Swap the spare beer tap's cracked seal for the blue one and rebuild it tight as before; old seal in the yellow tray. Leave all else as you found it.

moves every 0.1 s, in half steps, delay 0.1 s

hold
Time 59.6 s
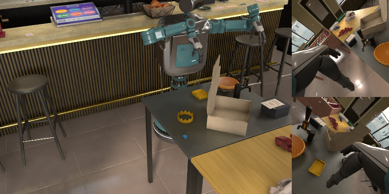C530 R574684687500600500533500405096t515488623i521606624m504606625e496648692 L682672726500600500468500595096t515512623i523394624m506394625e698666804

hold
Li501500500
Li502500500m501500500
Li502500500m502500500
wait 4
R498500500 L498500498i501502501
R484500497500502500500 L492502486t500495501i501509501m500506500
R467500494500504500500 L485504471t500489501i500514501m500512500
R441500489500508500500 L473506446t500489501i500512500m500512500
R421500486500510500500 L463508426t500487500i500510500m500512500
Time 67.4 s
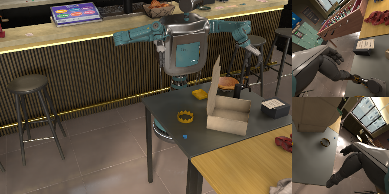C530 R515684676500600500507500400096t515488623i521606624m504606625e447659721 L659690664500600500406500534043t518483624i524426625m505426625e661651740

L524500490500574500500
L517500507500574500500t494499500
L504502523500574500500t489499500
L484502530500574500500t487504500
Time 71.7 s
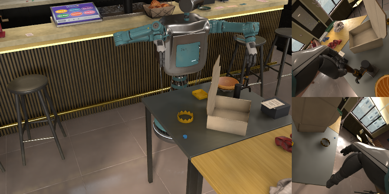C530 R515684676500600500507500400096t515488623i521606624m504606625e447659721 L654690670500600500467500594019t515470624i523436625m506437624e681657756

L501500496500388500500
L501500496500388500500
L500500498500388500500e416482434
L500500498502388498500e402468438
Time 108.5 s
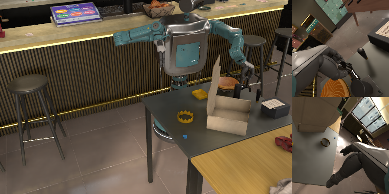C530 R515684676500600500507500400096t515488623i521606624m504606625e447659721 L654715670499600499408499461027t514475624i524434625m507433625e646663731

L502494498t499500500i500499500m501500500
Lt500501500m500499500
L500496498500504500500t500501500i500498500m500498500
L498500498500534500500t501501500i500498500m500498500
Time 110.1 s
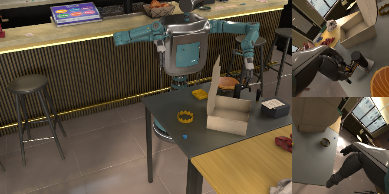C530 R515684676500600500507500400096t515488623i521606624m504606625e447659721 L654715670500600500503500600041t515481624i524426626m507425626e684661760

L502500498500584500500
L500500498500586500500
L500502500500590500500e467540456
L500502500500596500500
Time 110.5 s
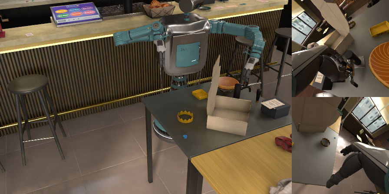C530 R515684676500600500507500400096t515488623i521606624m504606625e447659721 L655715669500600500559500580041t515481624i524426626m507425626e683666759

L498502500498578500500
L498500500498542500500
hold
L502500500
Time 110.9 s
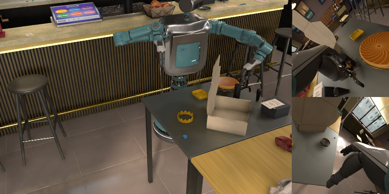C530 R515684676500600500507500400096t515488623i521606624m504606625e447659721 L654715669499600500588501547041t515481624i524426626m507425626e674671749

hold
Lt500496500i500503500m500503500
Lt500494500i500505500m500506500
Li500505500
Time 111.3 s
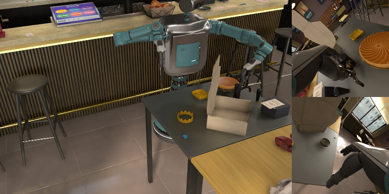C530 R515684676500600500507500400096t515488623i521606624m504606625e447659721 L654715669500600500588500547038t515479624i524427626m507426626e674670748

Lt500495500i500506500m500506500
Lt500497499i500502499m500502499
Lt501487497i499506498m499506498
Lt502477493i499511497m499509496
Lt502475492i499512497m499511496
L500500500500496500500t502475492i498514497m500511496
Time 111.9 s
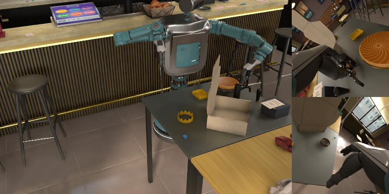C530 R515684676500600500507500400096t515488623i521606624m504606625e447659721 L655715669500600500588500547028t515474624i524431625m506433625e674670748

L500498500500472500500
L500498500500444500500
L500498500500424500500t503475492e549486556
L500498500498416500500
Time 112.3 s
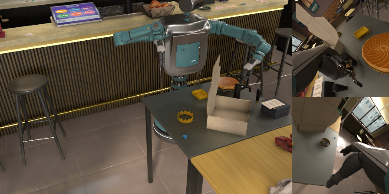C530 R515684676500600500507500400096t515488623i521606624m504606625e447660721 L655715670500600500573500569027t514474624i524432626m506433625e681670756

L500498500498412502500
L498498500500412502500
L498500500500414502500
L498500498500410502500
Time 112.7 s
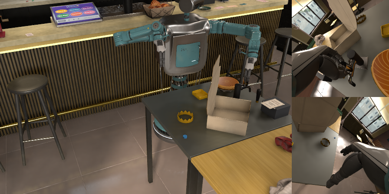C530 R515684676500600500507500400096t515488623i521606624m504606625e447660721 L654715670501600500526500596027t514474624i524432626m506433625e685665761

L498500498500402502500
L498500498500396500500
L500500498500390500500
L500500498500388500500e435492431
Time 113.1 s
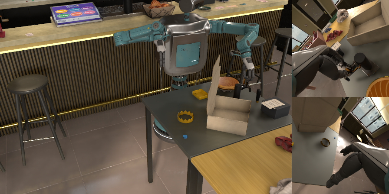C530 R515684676500600500507500400096t515488623i521606624m504606625e447660721 L654715670500600500460500591027t513474624i524432625m506433625e681663756

L500500498500388500500
L500498498500388498500
L500496498502388498500t506475492
L500496500502394500500e403508442
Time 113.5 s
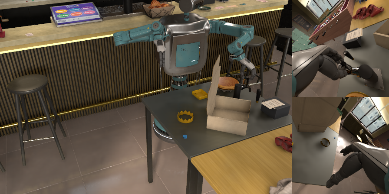C530 R515684676500600500507500400096t515488623i521606624m504606625e447659721 L654715669500600499406501535027t513474624i523432626m506433625e667663743

L500498500500406500500
L500498500500420500500
L500498500502450500500
L500500500502480500500
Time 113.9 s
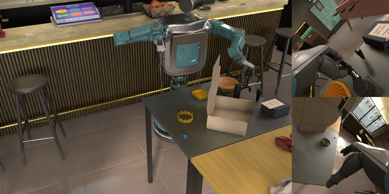C530 R515684676500600500507500400096t515488623i521606624m504606625e447659721 L654714669501600499405500469027t514475624i523432626m506433625e648665732

hold
hold
hold
L500484500
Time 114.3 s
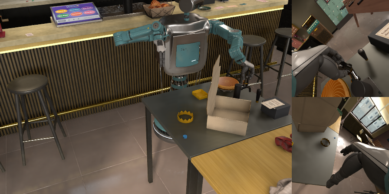C530 R515684676500600500507500400096t515488623i521606624m504606625e447659721 L654714669501600500408501461027t514474624i523432626m506433625e644665731

L500466500502502502500
L497444504502506502500
L490432508500508502500e515450507
L468450529500514502500e536440517
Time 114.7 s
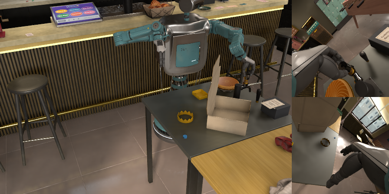C530 R515684676500600500507500400096t515488623i521606624m504606625e447659721 L654706670501600500407501463027t516474624i524432626m506433625e645662731

L448476550502520502500t503476492m500509497e548444527
L430494563502526502500e544452528
L413498564502530502500e520448522
L400500537502534500500e477446504
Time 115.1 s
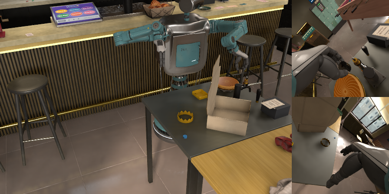C530 R515684676500600500507500400096t515488623i521606624m504606625e447659721 L643701680501600499402500478027t516474624i524432626m506433625e653650736

L393500497504536501500e439462487
L400512460504534501500e420498471
L414528438502534502500
L435560444500536502500e450558471
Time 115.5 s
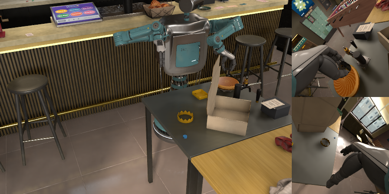C530 R515684676500600500507500400096t515488623i521606624m504606625e447659721 L620703675501600500400501506027t516474624i524432626m506433625e640645733

L456590460500538500500t501476493i498514496e482586476
L478610478500536500500e508588487
L492616490500532502500e515572495
L498612498498528502500e520558502
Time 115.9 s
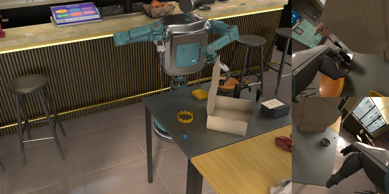C530 R515684676500600500507500400096t515488623i521606624m504606625e447660721 L614721670501600501404500529027t516474624i524432626m506433625e638658730

L500602500498526502500t502478493i499513496m500508497e516548503
L502580502500518500500t501479493i499512496
L502556502500508500500
L500530500t502478493i498513496
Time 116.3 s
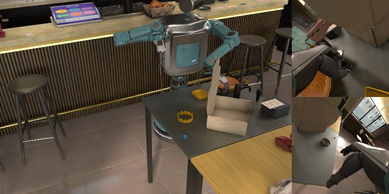C530 R515684676500600500507500400096t515488623i521606624m504606625e447659721 L614740670500600500410500543027t515474624i524432625m506433625e640668730

Lt502476492m500510497
Lt502475492i497514496
hold
hold
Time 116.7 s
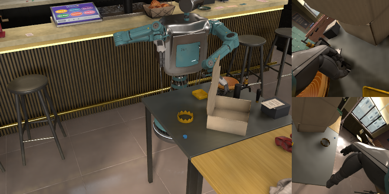C530 R515684676500600500507500400096t515488623i521606624m504606625e447659721 L614743670500600500410500543027t515474624i524432625m507433625e640671730

L500500500
L500504500
L500510502500502500500
L500512502
L500510500
